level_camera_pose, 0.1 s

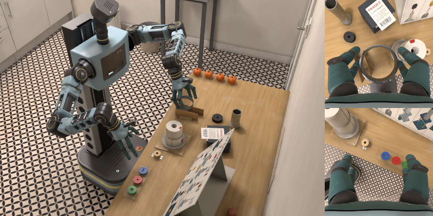R -142 1125 1014, 49 87 0, 1 0 -100, 112, tips 19 -66 131, 19 66 131, -19 66 131, -19 -66 131. L 112 1106 1284, 36 88 -31, -66 1 -75, 80, tips 19 49 131, 19 -48 131, -19 -51 131, -19 52 131. Base. Camera 1291, -1 67 74, 100 1 0
R464781503549587500501500400112t500500500i500500500m500500500r500500500 L528777571536588469434501425080t500500500i500500500m500500500r500500500 B500500500

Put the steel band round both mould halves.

R465781503550587500501500400112i500500499r500500499 L520774554535588466430500428081t500500501i500499500m500517501r500483500
